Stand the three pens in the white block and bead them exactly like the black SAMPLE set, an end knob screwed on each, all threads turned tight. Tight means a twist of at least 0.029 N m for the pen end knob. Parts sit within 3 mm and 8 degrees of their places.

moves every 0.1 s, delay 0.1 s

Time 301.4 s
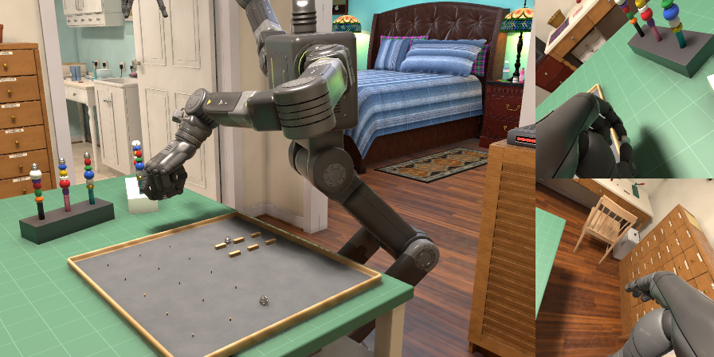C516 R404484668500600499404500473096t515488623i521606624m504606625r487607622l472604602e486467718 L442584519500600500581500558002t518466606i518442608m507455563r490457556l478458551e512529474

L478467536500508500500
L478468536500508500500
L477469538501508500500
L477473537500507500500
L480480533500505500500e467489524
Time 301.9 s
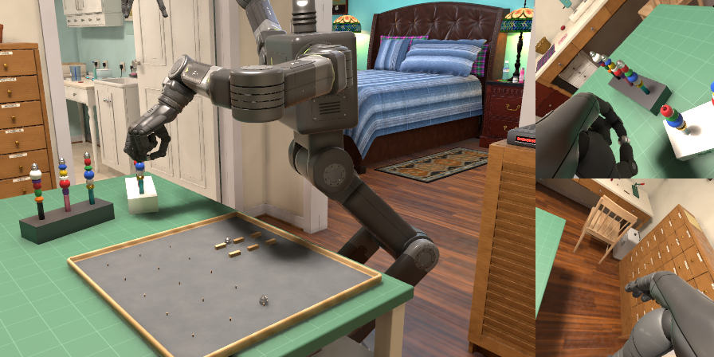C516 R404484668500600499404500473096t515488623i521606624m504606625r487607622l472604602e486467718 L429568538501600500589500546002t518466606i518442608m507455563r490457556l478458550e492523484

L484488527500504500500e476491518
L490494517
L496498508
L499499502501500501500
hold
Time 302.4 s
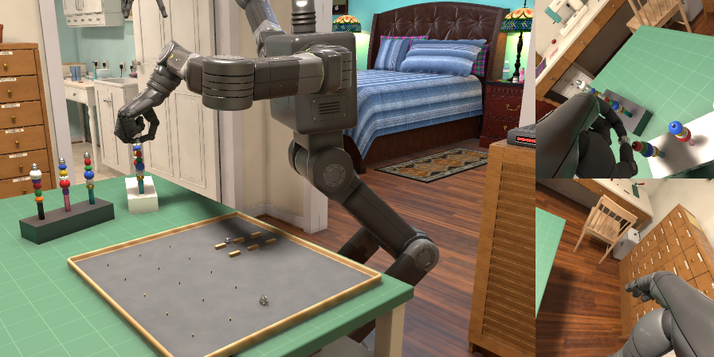C516 R404484669500600499404500473096t515488623i521606624m504606625r487607622l472604602e486467718 L423563549501600499591500541002t518466606i518442608m507455563r490457556l478458550e484521490

hold
hold
hold
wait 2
L502499498
hold
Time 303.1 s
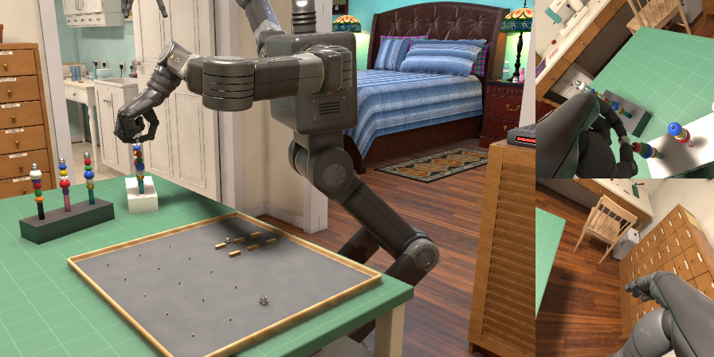C516 R404484669500600499404500473096t515488623i521606624m504606625r487607622l472604602e486467718 L423563548500600500591500541002t518466606i518442608m507455563r490457556l478458550e484521489

hold
hold
L501501500t500495498i501506496
L501503501
L501504501
L501504500
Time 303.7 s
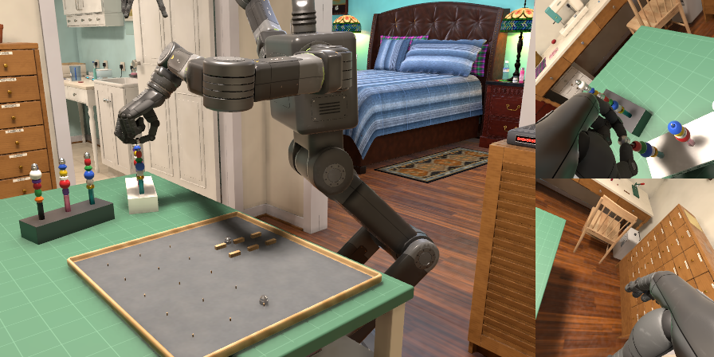C516 R404484669500600499404500473096t515488623i521606624m504606625r487607622l472604602e486467718 L423564549500600500591500541002t518466606i518442607m507455563r490457556l478458550e484522489

L501505500
L501505499
L501504499
L501503499
L501503499
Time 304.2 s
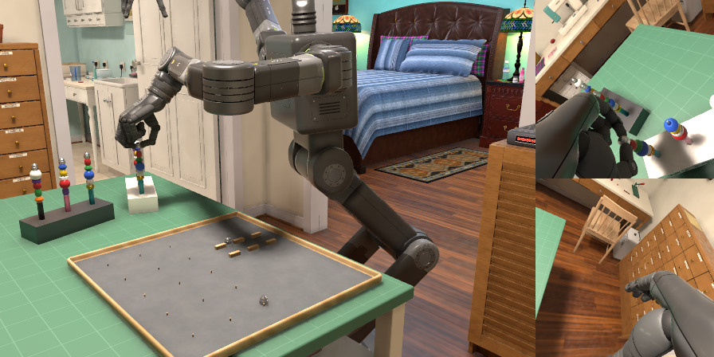C516 R404484669500600499404500473096t515488623i521606624m504606625r487607622l472604602e486467718 L423567549500600500591500541002t518466606i518442607m507455563r490457556l478458550e484523489

L501502499
L501501499
hold
L501500500
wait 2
L501500499500512500500t500496499
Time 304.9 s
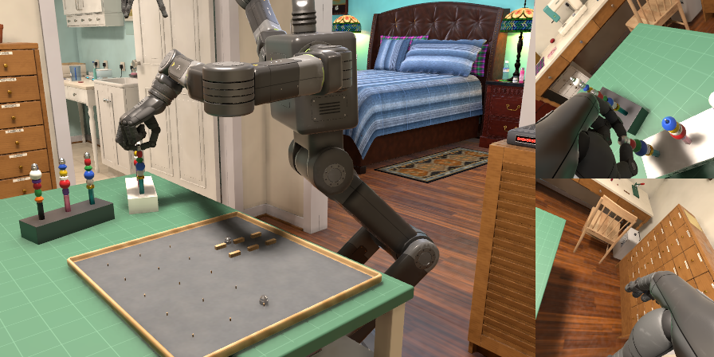C516 R404484669500600499404500473096t515488623i521606624m504606625r487607622l472604602e486467718 L423568549500600500591500541002t518466606i518442607m507455563r490457556l478458550e484524489

L500500499500525500500
L500501498500539500500t500497499i501505497
L501501498500547500500e528499480
L500500498500549500500i501505498e525494483
L499500499501546500500
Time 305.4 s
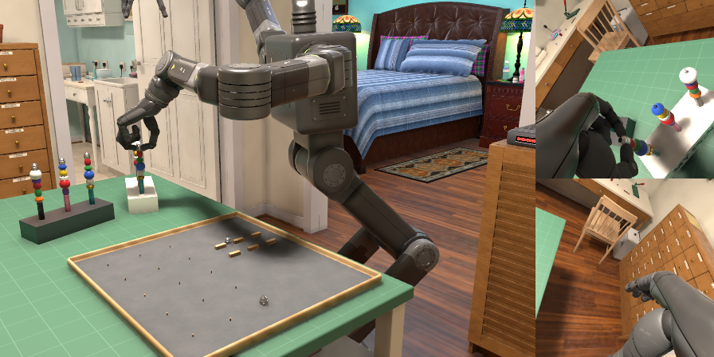C516 R404484668500600499404499473096t515488623i521606624m504606625r487607622l472604602e486467718 L423568549501600499599499483002t518466606i519442607m507455563r490457556l478458550e496523481

L499500500501544500500
L499500500501544500500
L500500500501544500500
L500500500501546500500
L500500500501548500500e478507515
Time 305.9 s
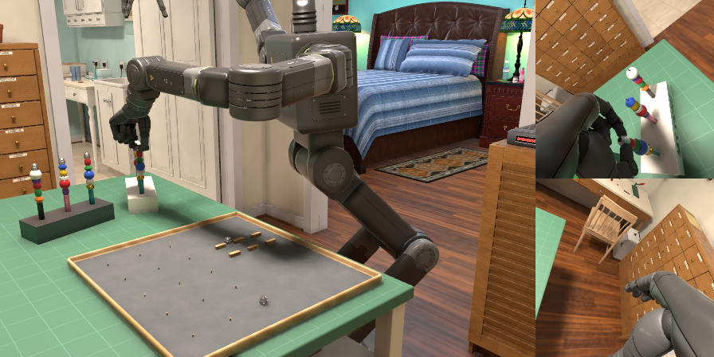C516 R404484668500600499404500473096t515488623i521606624m504606625r487607622l472604602e486467718 L423568549500600499556499417002t518466606i519443607m507455563r490457556l478458550e494526482

L500500501501551500500
L500500501500552500500
L501500501500553500500e465501533
L502500501500553500500e465492536
L502500500499553500500
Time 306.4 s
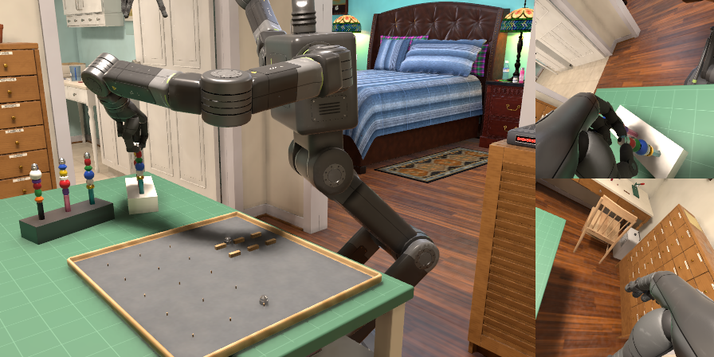C516 R404484668500600499404500473096t515488623i521606624m504606625r487607622l472604602e486467718 L422568549500600501467501406002t518466606i519443607m507455563r490457556l478458550e478527496

L502500500499553500500e469489540
L502500500499554500500e473478539
L501499500498552501500e479467536
L501499499498544501500e484466531
L502499498499533500500e491470523
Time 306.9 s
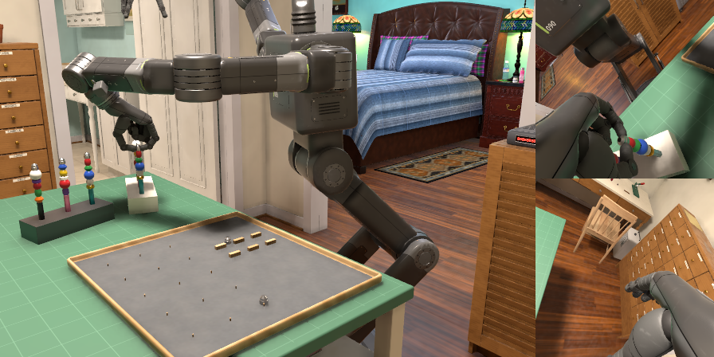C516 R404484669500600499404500473096t515488623i521606624m504606625r487607622l472604602e486467718 L423568550499600501404500471002t518466606i519443607m507455563r490457556l478458550e465515514

L502499498499519500500
hold
hold
hold
hold
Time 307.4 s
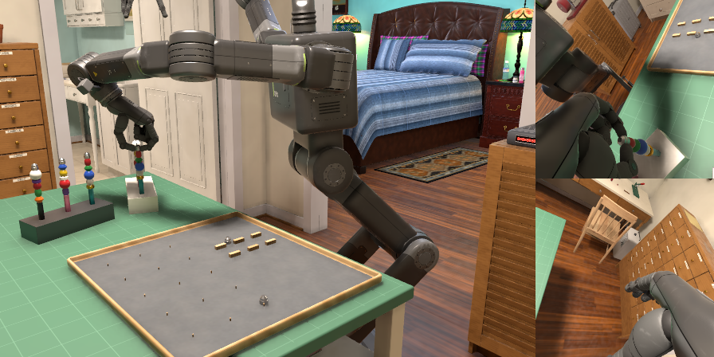C516 R404484668500600499404500473096t515488623i521606624m504606625r487607622l472604602e486467718 L423568550500600500400500493002t518466606i519443607m507455563r490457556l478458550e464511517

Lt500497499i500503498
Lt500499500i500501500
Lt500501500i500499500
Lt500502500i500499500
Lt500503500i500498500
Lt500503501i500498500
Lt500505500i500494500m500501502r500501501l500501501
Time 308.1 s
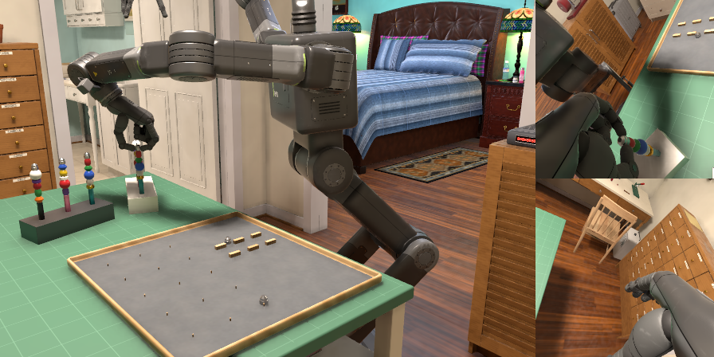C516 R404484669500600499404500473096t515488623i521606624m504606625r487607622l472604602e486467718 L423568550500600500400500493006t518469606i518440607m507455563r490457556l478458550e464511517

Lt500503500i499495500m500501505r500501502l501503503
Lt500501500m500500506r500502506l500501504
Lm500500506r500501504l501502504
Lm500500506r500501507l501501505
Lm500501505r500501505
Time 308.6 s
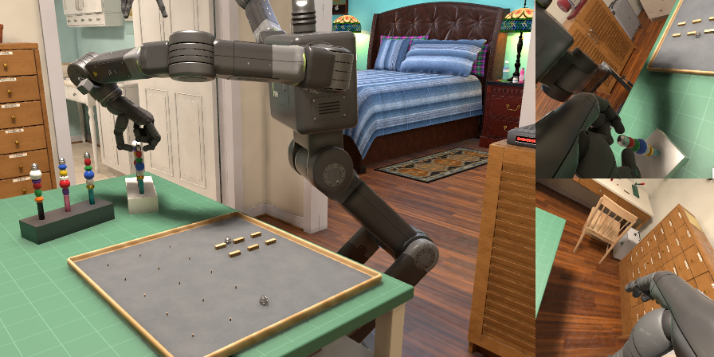C516 R404484669500600499404500473096t515488623i521606624m504606625r487607622l472604602e486467718 L423568550500600500400500493011t518472607i518435607m507456570r490459561l478461555e464511517

L501499499500498500500r500501503l500499503
L501499499500489500500r500500502l500500502
L501500499501477500500r500500501
L500500499501464500500e510501480
L500499499500455500500
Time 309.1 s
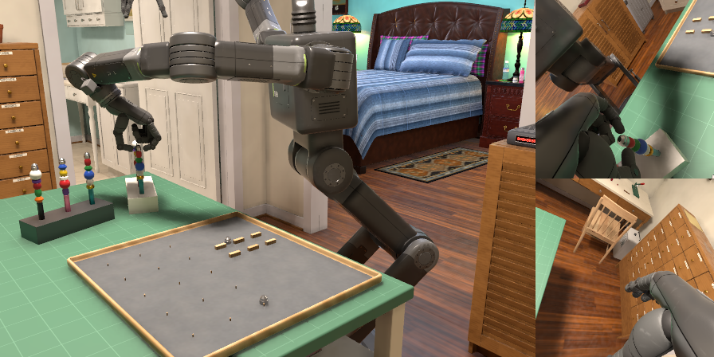C516 R404484669500600499404500473096t515488623i521606624m504606625r487607622l472604602e486467718 L423569550500600500404500471011t518472607i518435607m507457574r490460566l479461559e466512512

L500498499500451500500
L501499499501451501500e524498463
L501499498501450501500
L501498498500449500500e533493463
L501498499501450500500e534489467
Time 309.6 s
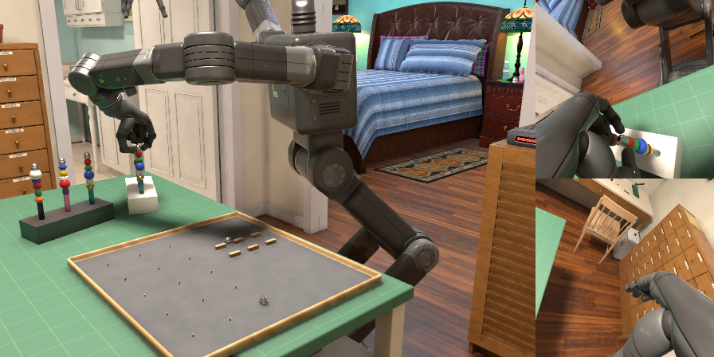C516 R404484668500600499404500473096t515488623i521606624m504606625r487607622l472604602e486467718 L422569549500600499463499407011t518472607i518435607m507457574r490460566l479461559e480510494

L500499499501450501500
L500499498500449501500e532480477
L501498498500451501500
L502498499501457501500e521468494
L502499500501465501500
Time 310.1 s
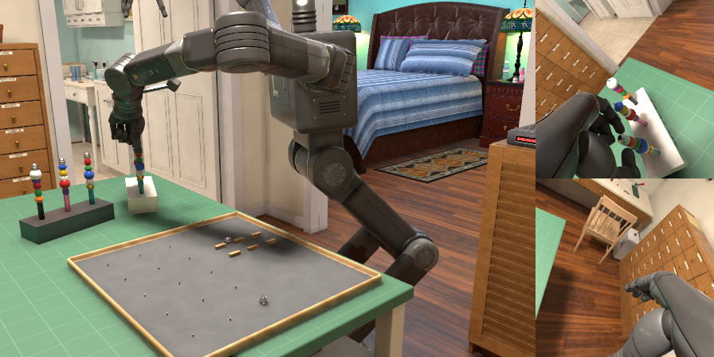C516 R404484668500600499404499473096t515488623i521606624m504606625r487607622l472604602e486467718 L422569549501600499550499413011t518472607i518435607m507457574r490460566l479461559e494499485

L501498499500468501500
L500499500500471501500e501453523
L501499500500474500500
L502499499500477500500e498470521
L502499499500477500500e499492506
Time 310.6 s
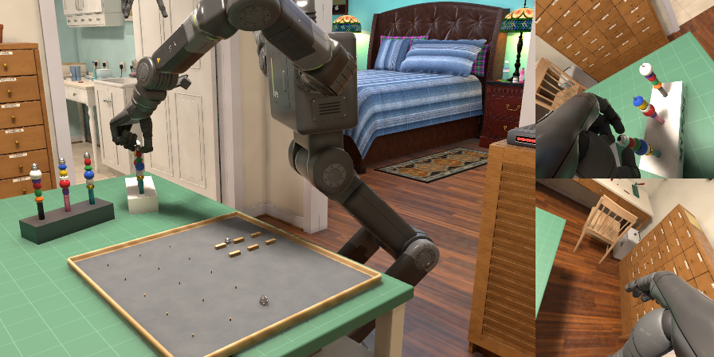C516 R404484669500600499404500473096t515488623i521606624m504606625r487607622l472604602e486467718 L422569549500600499587500451011t518472607i518435607m507457574r490460566l479461559e495478495

L502500499500472499500e497513493
L501500498500464500500e492528488
L500499498500457501500e485529494
L500498499500452501500
L501498500500450500500
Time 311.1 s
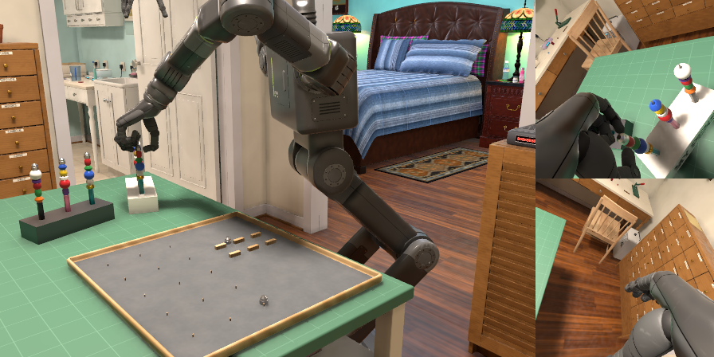C516 R404484668500600499404500473096t515488623i521606624m504606625r487607622l472604602e486467718 L423569548500600500599500510011t518472607i518435607m507457574r490460566l479461559e489487494

L501499501500449500500
L502500501499450500500e469495540
L502500500499450499500
L502499500500449499500e475500538
L502500500500450499500
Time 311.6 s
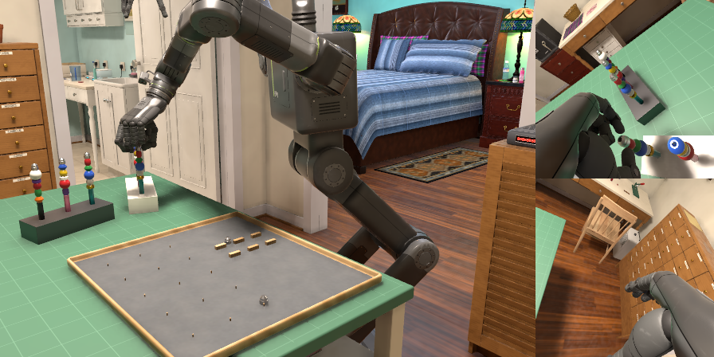C516 R404484669500600499404499473096t515488623i521606624m504606625r487607622l472604602e486467718 L423568548500600500553500585011t518472607i518435607m507457574r490460566l479461559e474487511

L502500501500452499500
L502500501500461499500
L502499501500472500500
L502499500500485500500
hold
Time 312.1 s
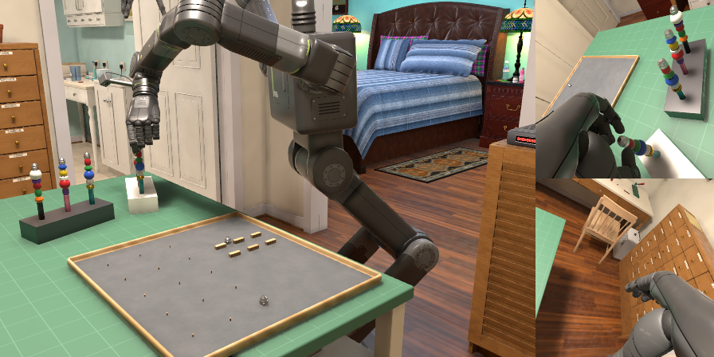C516 R404484669500600499404500473096t515488623i521606624m504606625r487607622l472604602e486467718 L423568549500600500486500599011t518472607i518435607m507457574r490460566l479461559e468491520

hold
hold
Lt500496500i501503501
Lt500495500i501505501
hold
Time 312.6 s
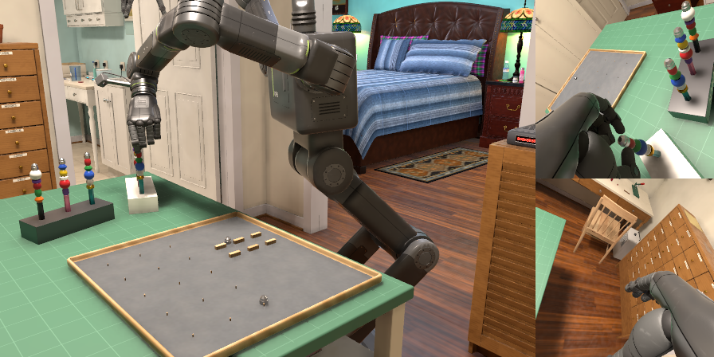C516 R404484669500600499404500473096t515488623i521606624m504606625r487607622l472604602e486467718 L424568549500600500484500599007t518469607i518437608m507457574r490460566l479461559e467491520

Lt500497500i500506500
Li500506500
Li500503500
Lt500500498i500502498r500500499
Lt501497497i501503496m500500497r500500497l500499498
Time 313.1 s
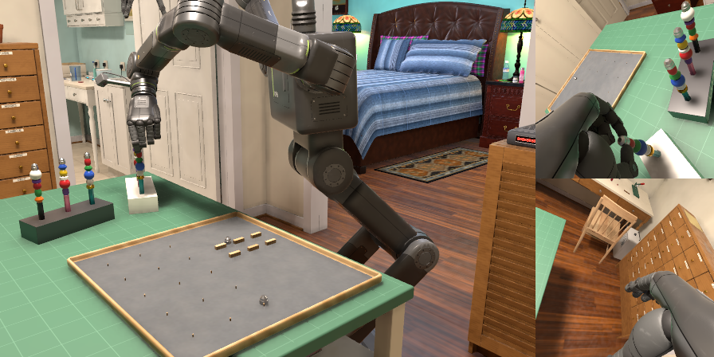C516 R404484669500600499404500473096t515488623i521606624m504606625r487607622l472604602e486467718 L424568549500600500485500599003t518467607i518442609m507457574r490460566l479461559e468491520

Ll501500497
Lt500495498i501505498m500500497r500500497l501499497
Lt500497499m500500497r500500497l501499497
Lm500500497r500500497
Lm500500497r500500497l500500498
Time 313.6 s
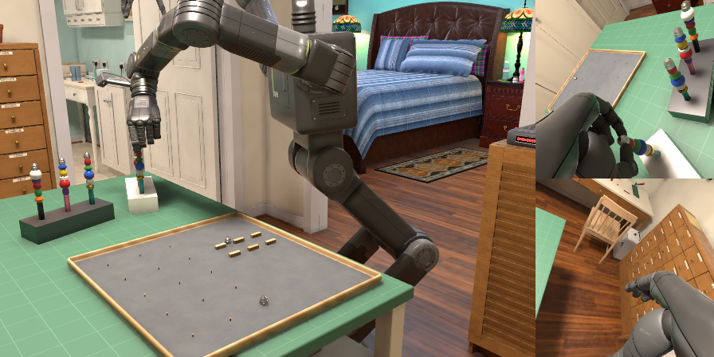C516 R404484669500600499404500473096t515488623i521606624m504606625r487607622l472604602e486467718 L424569549500600500485500599001t518466606i519443608m507456569r490460561l479460555e467491520

Lm500500497r500500497l500500498
L501499499500503500500
L501499499500513500500m500500497r500499498l500499498e504493497
L501499499500526500500
L500499498500539500500
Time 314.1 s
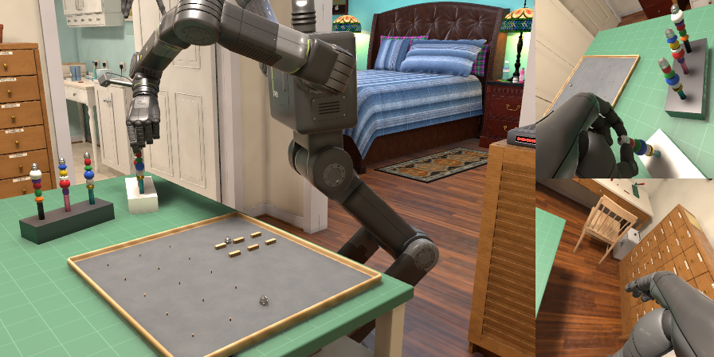C516 R404484669500600499404500473096t515488623i521606624m504606625r487607622l472604602e486467718 L423569549501600500503500600002t518466606i519443608m507456565r490459558l479459552e469489519

L500499498501546500500m500499498r499499499l500499499
L500499498501549500500e522490470
L501499499500550501500
L501499499500550501500r500499499
L500499499501550500500e530503462
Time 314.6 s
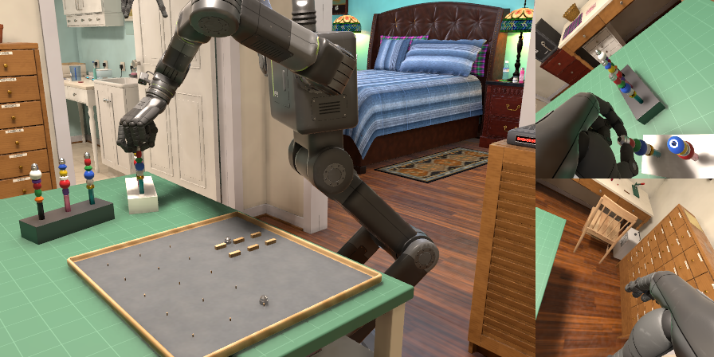C516 R404484669500600499404500473096t515488623i521606624m504606625r487607622l472604602e486467718 L423569549500600499579500561002t518466606i519443608m507455563r490458557l478458551e481486503

L499499499501551500500
L500499499500549500500
L500499499500544501500e524507476
L500499499501540500500
L499499499501536500500
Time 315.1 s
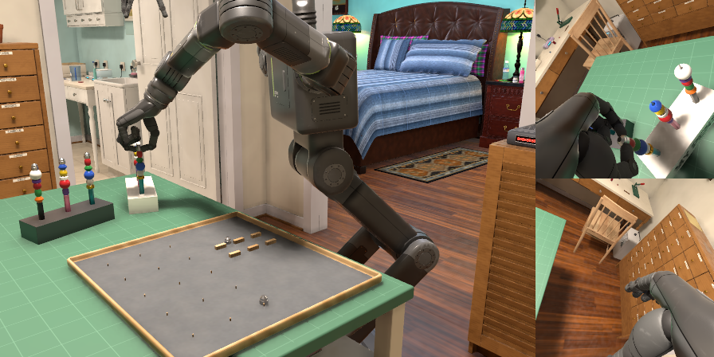C516 R404484668500600499404500473096t515488623i521606624m504606625r487607622l472604602e486467718 L423569549500600499598499480002t518466606i519443608m507455563r490458556l478458551e495489489

L499499500501533500500
L499499500501531500500e504522488
L499499500501532500500e502538484
L500499499500534500500e499543486
L501499499500536501500
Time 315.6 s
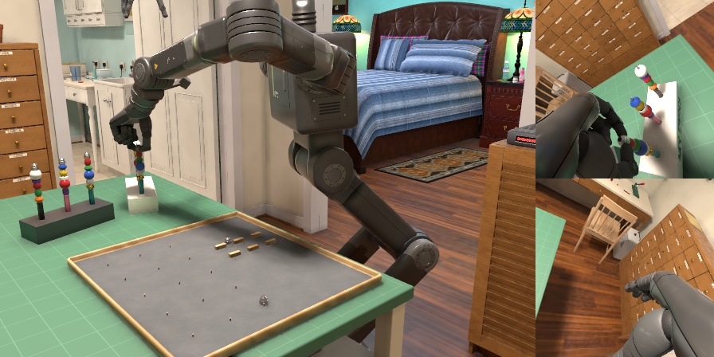C516 R404484668500600499404499473096t515488623i521606624m504606625r487607622l472604602e486467718 L422568549500600499570499429002t518466606i519443608m507455563r490458556l478458551e496502483

L501499500500540500500
L501499501500544500500
L501500502500548500500e474519517
L501500501500550500500
L501499501500551500500e466509530
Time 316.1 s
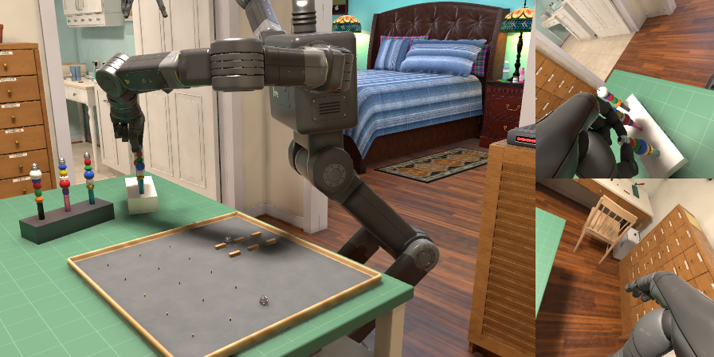C516 R404484668500600499404500473096t515488623i521606624m504606625r487607622l472604602e486467718 L422569549500600500496500400002t518466606i519443608m507455563r490458556l478458551e485514489

L501499501500551500500
L502499501500551500500e468502537
L502499500499551500500
L502499499499550501500e474497538
L502500499499551501500
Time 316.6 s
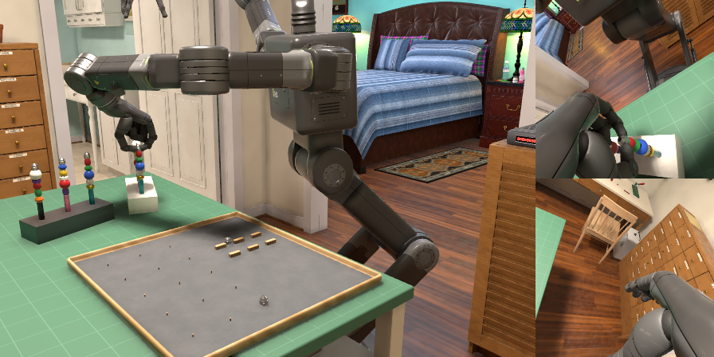C516 R404484669500600499404500473096t515488623i521606624m504606625r487607622l472604602e486467718 L423568550500600502418501443002t518466606i519443608m507455563r490458556l478458551e469516507

L502499499498545500500e484488532
L502499499498537500500e489480526
L501499498498524501500e495481516
L501499498499511501500
hold
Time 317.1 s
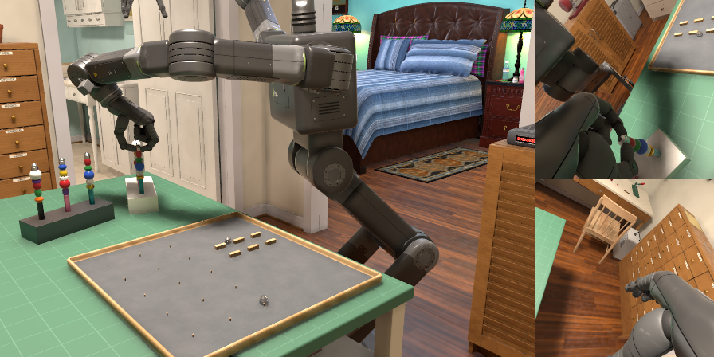C516 R404484669500600499404500473096t515488623i521606624m504606625r487607622l472604602e486467718 L423569550500600501400500495002t518466606i519443608m507455563r490458556l478458551e464510517

L501499499
hold
Lt499498499i500502499
Lt499500500i500501500
Lt500501500i500499500
Lt500502500i500499500
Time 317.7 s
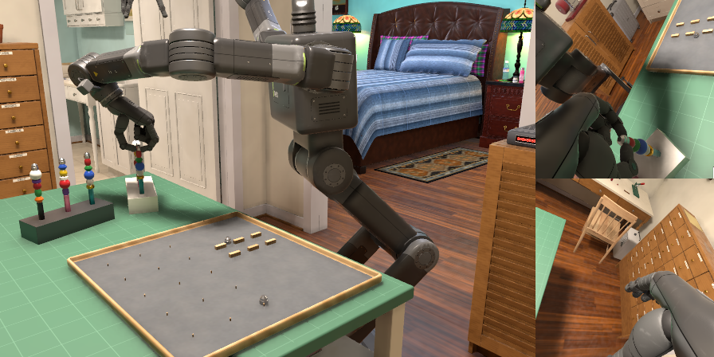C516 R404484669500600499404500473096t515488623i521606624m504606625r487607622l472604602e486467718 L423568550500600500400500495004t518467606i518441608m507455563r490458556l478458551e464510517

Lt501503500i500498499
Lt501504501i500497500
Lt500505500i499493499m500501504r500501502l500502502
Lt499502500m500502507r500502506l501502503
Lm500502507l501502506
Lm500500506
